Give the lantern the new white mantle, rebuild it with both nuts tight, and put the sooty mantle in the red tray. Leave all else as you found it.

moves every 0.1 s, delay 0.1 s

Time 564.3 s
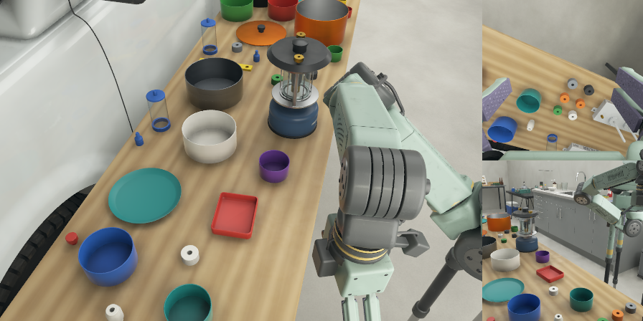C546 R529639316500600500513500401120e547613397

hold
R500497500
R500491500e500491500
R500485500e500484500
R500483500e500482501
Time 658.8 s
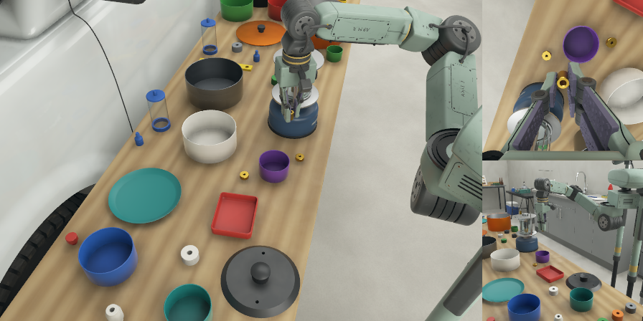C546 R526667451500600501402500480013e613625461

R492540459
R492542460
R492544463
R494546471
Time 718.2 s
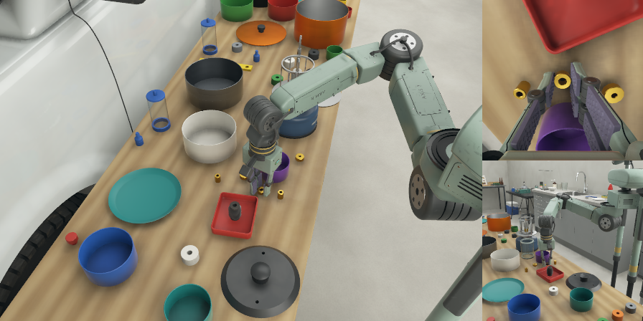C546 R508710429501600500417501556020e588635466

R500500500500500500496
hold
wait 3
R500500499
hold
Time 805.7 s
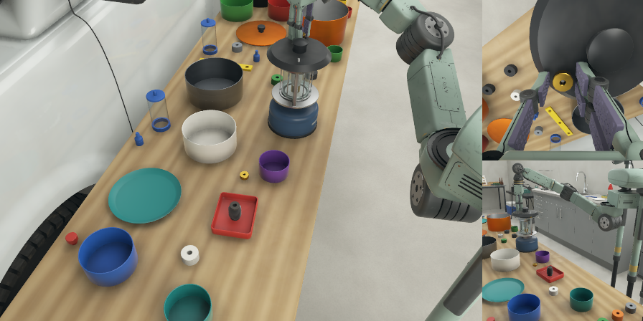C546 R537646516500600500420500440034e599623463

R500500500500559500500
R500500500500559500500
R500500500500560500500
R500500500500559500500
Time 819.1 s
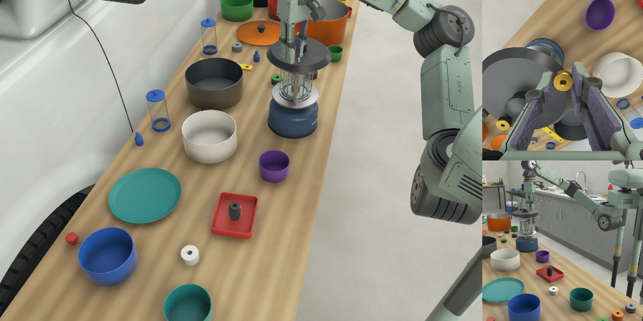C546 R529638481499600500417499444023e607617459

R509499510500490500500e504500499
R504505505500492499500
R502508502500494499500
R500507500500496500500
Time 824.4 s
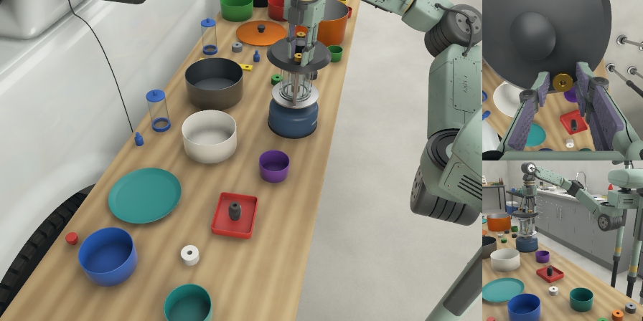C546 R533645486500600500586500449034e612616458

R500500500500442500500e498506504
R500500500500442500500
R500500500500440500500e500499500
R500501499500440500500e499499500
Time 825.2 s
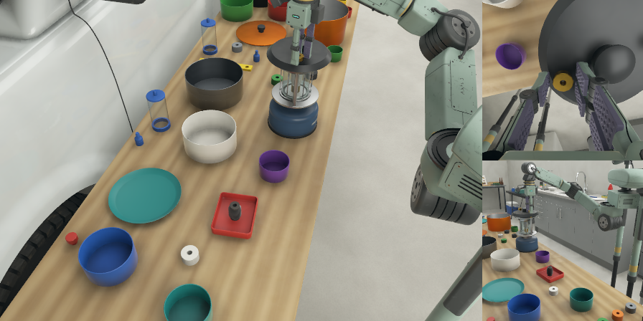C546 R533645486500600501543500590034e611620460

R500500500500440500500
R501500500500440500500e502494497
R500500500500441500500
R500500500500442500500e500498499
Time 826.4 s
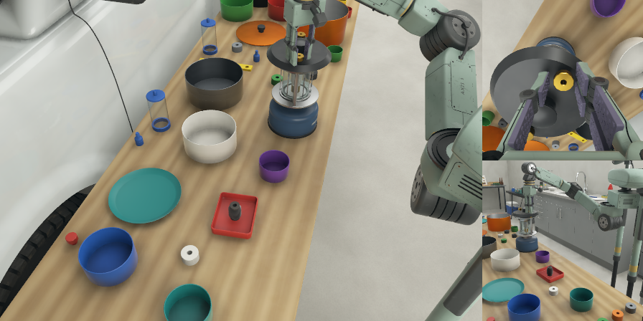C546 R533645486500600500412500452034e612620460

R500500500500445500500
R500500500500464500500
hold
hold
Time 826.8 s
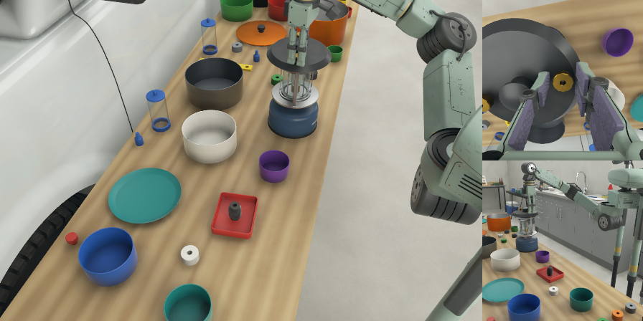C546 R533645486500600500458500409034e611622461

hold
R500500499500523500488e503490495
R500500499500546499500
R501499499500559499500
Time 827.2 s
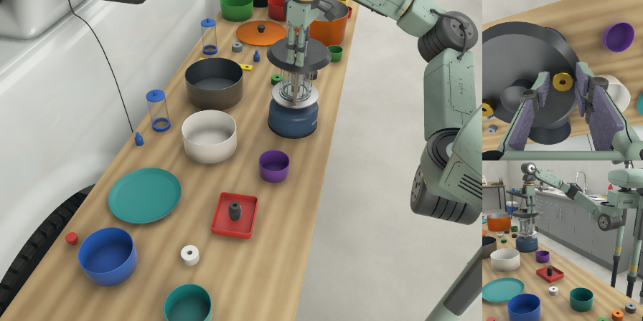C546 R533645486500600500440500420031e611621461

R501499500501559500500
R500499500500560501500
R501499500500558500500
R500499500500559500500e502489493
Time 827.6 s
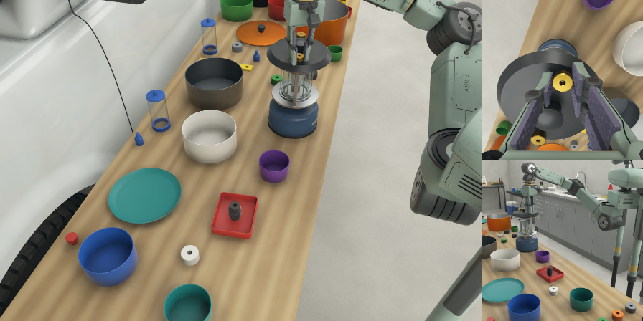C546 R533645486500600500401500490024e613615457

R501499500500560500500e501492495
R501499500500559500500e501497498
R501499500500560500500e500498499
R501499499500559500500e500503502
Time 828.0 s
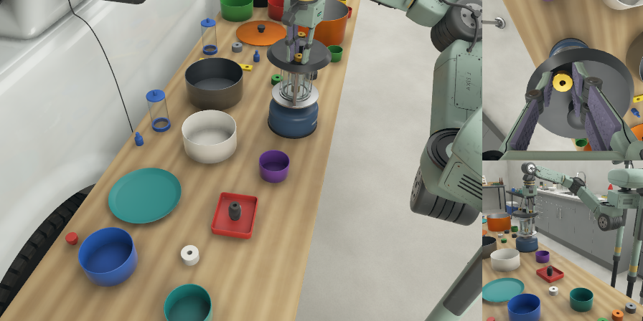C546 R533645486500600500426500567024e613611455

R501499499500560500500
R501500499500559500500e500501500
R501500499500559500500e500498499
R500500499500558500500e499502502
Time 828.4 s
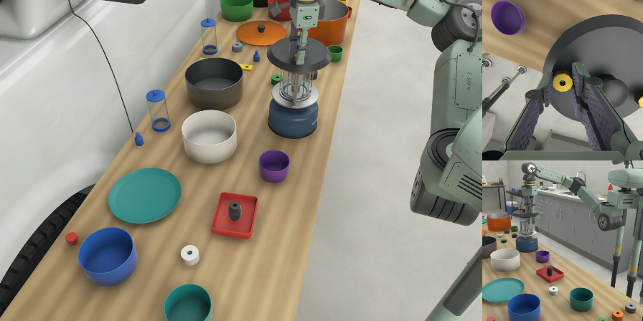C546 R533645486500600501500499600024e613611455

R500499499500559500500e499500501
R500500499499558500500e498503502
R500500499499559500500e499499499
R500500499500559500500e499500500
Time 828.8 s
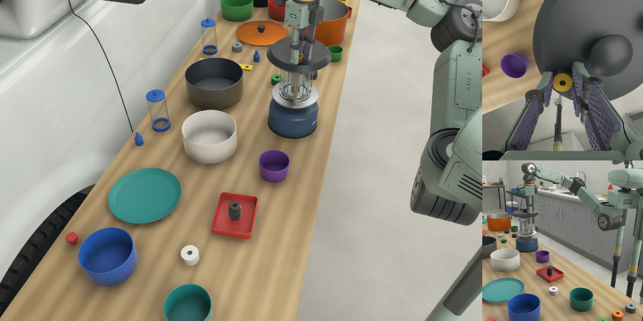C546 R533645486500600500574500567024e613612455

R500500499500559500500e500498499
R500500499500559500500e499500501
R500500499499558500500e499502502
R500500499499560500500e499501501
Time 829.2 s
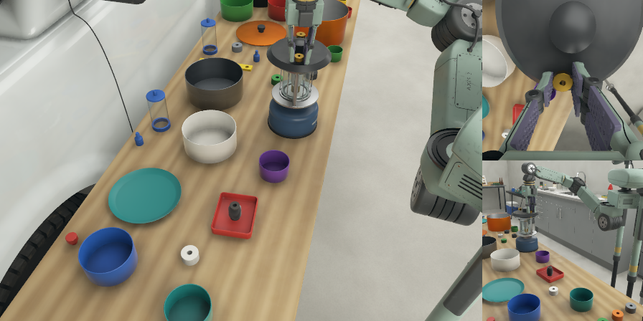C546 R533645486500600501600500490024e613611455

R500500500500559500500e499501501
R500500500500559500500e500499499
R500500500500559500500e500496497
R500500500500559500500e500498498
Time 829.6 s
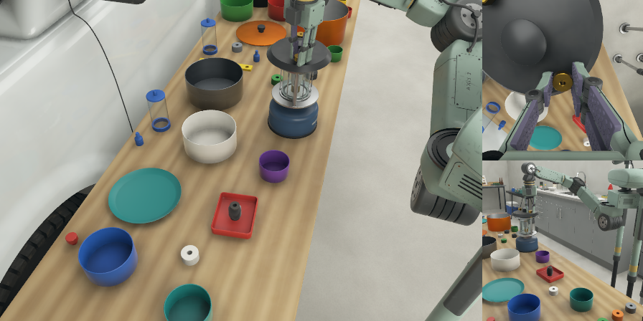C546 R533645486500600500560500420024e613611455

R500500500500552500510
R500500500500514500500
R500499500500471500500
R499500500500446500500e498519512
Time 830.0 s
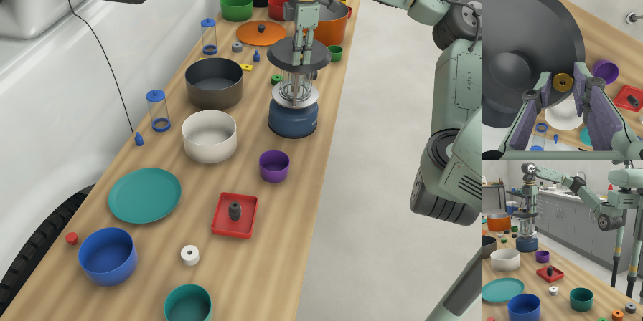C546 R533645486500600500522500402032e613610454

R499500500500442500500
R500501500500440500500
R500500500500440500500
R500500500500440500500
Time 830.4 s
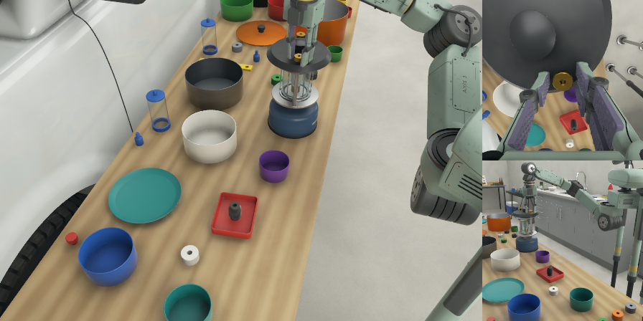C546 R533645486500600500586500449034e612617458

R500500500500441500500e498505503
R500500500500441500500e500500500
R500500499500440500500e501496498
R500500499500440500500
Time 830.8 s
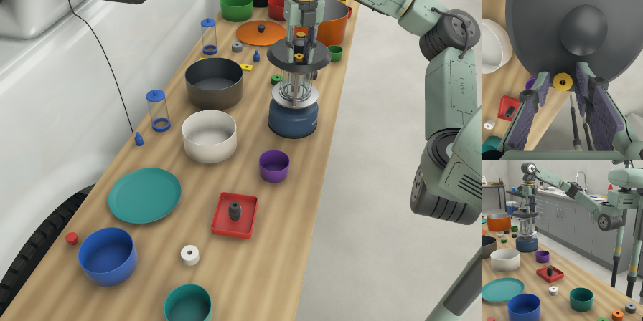C546 R533645486500600500595500530034e611620460

R500500500500441500500e500498499
R500500500500441500500
R500500500500440500500e501498499
R500500500500441500500e500499500
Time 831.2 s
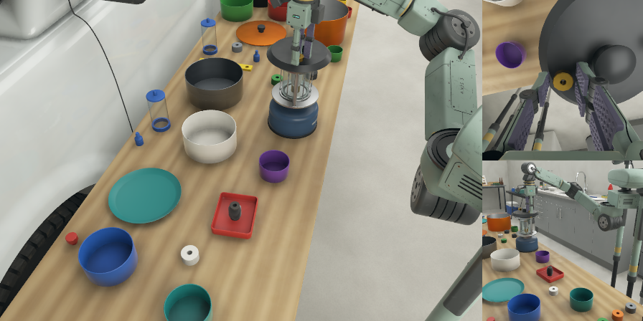C546 R533645486500600500542500591034e611620460

R500500500500440500500e500500500
R500500500500440500500e500500500
R500500500500441500500e500500500
R501500500500441500500e501497498
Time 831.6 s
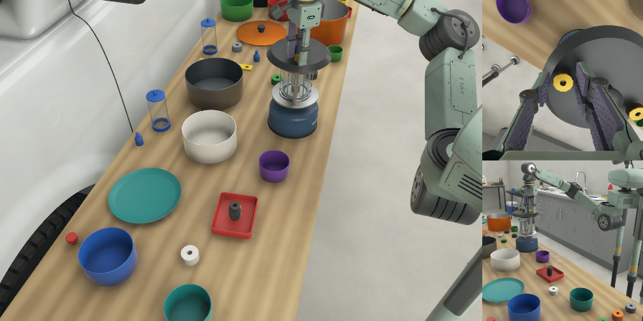C546 R533645486500600500460500592034e611620460

R501500500500442500500
R500500500500441500500e501499499
R499500500500441500500
R500500500500441500500e501498499
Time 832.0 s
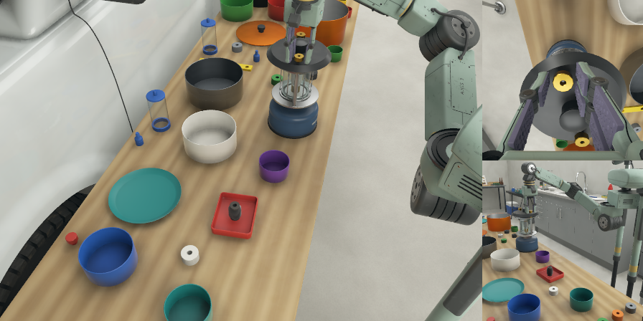C546 R533645486500600500409500541034e611620460

R500500501500441500500e501499499
R501500501500440500500e500500500
R500500500500440500500e500500500
R499500500500441500500
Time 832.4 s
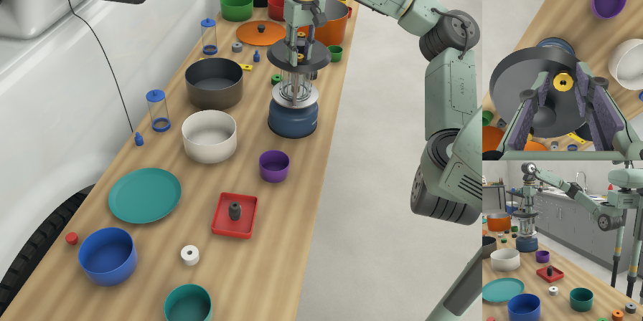C546 R533645486500600500408500461034e611620460

R500500500500444500500
R500500500500463500500
hold
R500500500
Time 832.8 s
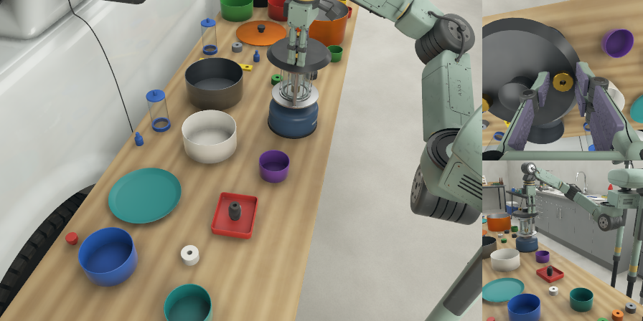C546 R533645486500600500458500409034e610623461

R500500500500500500500
hold
R500500500500504500488
R500501500500523500500
R500501500500544500500e505486493
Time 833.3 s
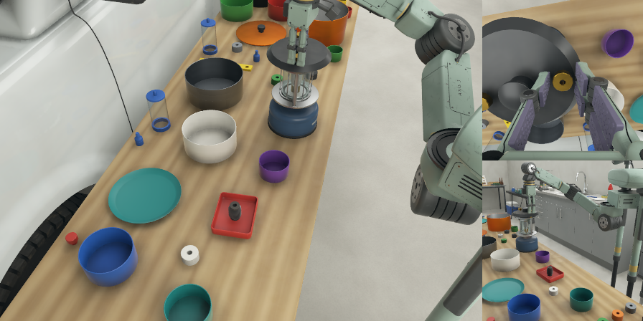C546 R533645486500600500455500411030e610623461

R500500500500557500500
R500500500500559500500
R501500500500560500500
R501500500500560500500
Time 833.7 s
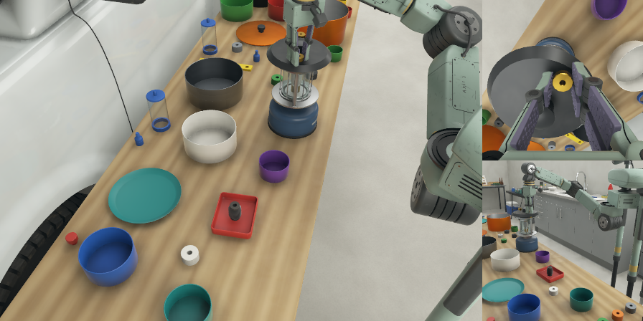C546 R533645486500600500405500469024e612618458

R500500500500559500500
R500500500500559500500e501490494
R500500500500560500500
R500500500500559500500e500499499
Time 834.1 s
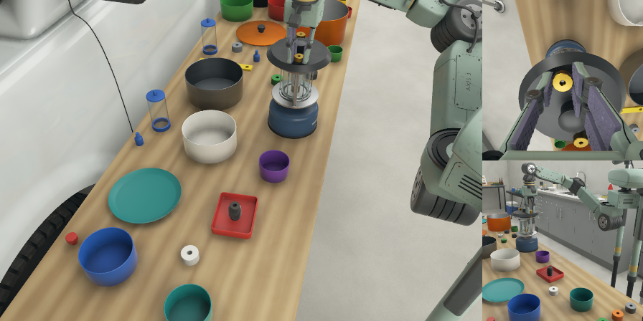C546 R533645486500600500413500549024e613612455

R500500500500559500500e500501501
R500500500500559500500e499504503
R500500499500560500500e500499500
R500500499500560500500e499501501
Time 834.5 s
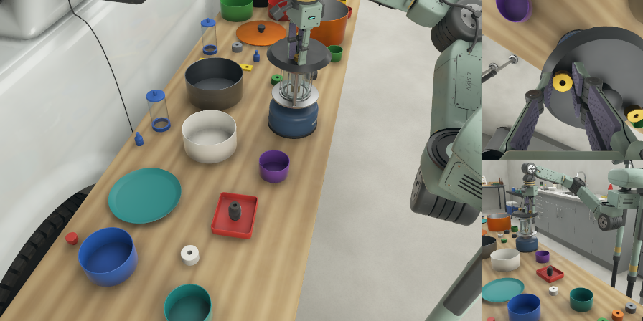C546 R533645486500600500478500598024e613612455

R500500499500559500500e500498499
R500500500500560500500e499500500
R500500500500559500500e499502501
R500500500500560500500e499501501
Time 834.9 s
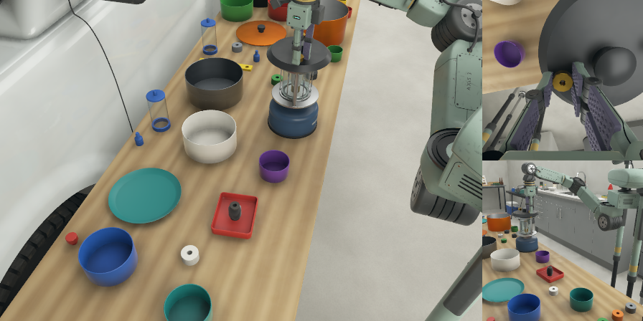C546 R533645486500600500558500581024e613611455

R500500500500559500500e500500500
R500500500500560500500e500498499
R500500500500560500500e500500500
R500500500500560500500e500498499
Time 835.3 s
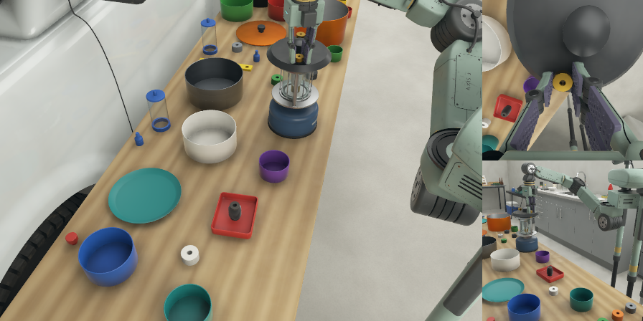C546 R533645486500600500599500512024e613612455

R500500500500558500500e500500500
R500500500500559501500e500499499
R500500500500560501500e500503502
R500500500500559500500e500498499
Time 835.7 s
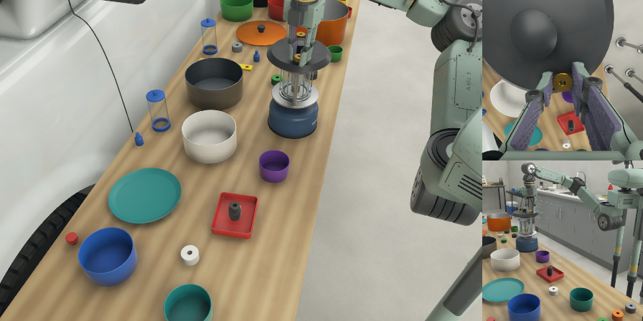C546 R533645486500600500575500434024e613611455

R500500500500559500500
R500500500500553500510
R500500500500514500500
R500500501500471500500
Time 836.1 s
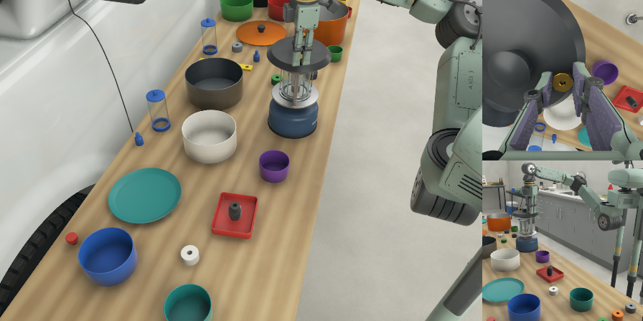C546 R533645486500600500511500401028e614608453

R500500501500446500500
R499500500500440500500e497521513
R499500499500440500500
R500501500500440500500
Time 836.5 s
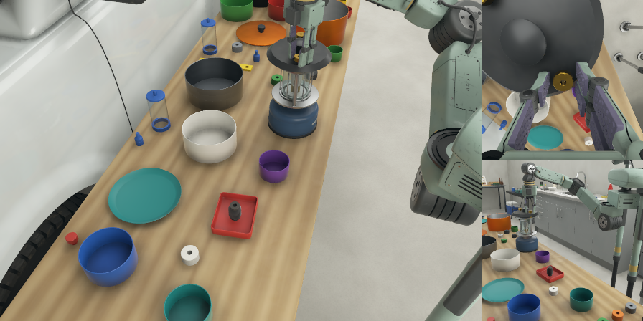C546 R533645486500600500574500433034e613613456

R500500500500440500500
R500500500500440500500
R500500500500440500500e497504503
R500500500501441500500
